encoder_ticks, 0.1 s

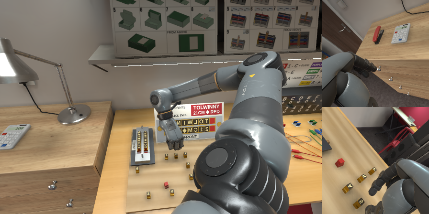R joints 49 103 -81 99 -62 89 24, 318 -425 963, 0 -1 -100, -91 42 -1, 7, tips 17 30 123, 25 63 125, 6 44 74, -13 41 65. L joints 42 56 -21 124 51 -99 50, 569 208 1183, 0 0 -100, -100 0 0, 96, tips 17 13 122, 29 -106 123, 6 -107 125, -18 -107 121. Torso joints 725. Base. Head -51 38. Camera 105 -68 1493, 50 -61 -61, -78 -63 0
2604,3217,1123,3170,1344,3059,2321,7,17,30,123,25,63,125,6,44,74,-13,41,65,2530,2685,1814,3455,2628,920,2619,96,17,13,122,29,-106,123,6,-107,125,-18,-107,121,725,0,0,2048,1469,2475

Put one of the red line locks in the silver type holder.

2521,3341,1071,3193,1489,2947,2328,7,16,30,123,25,63,125,6,44,74,-13,41,66,2531,2685,1813,3454,2627,920,2619,96,17,13,122,29,-106,123,6,-107,125,-18,-107,121,725,0,0,2048,1471,2475
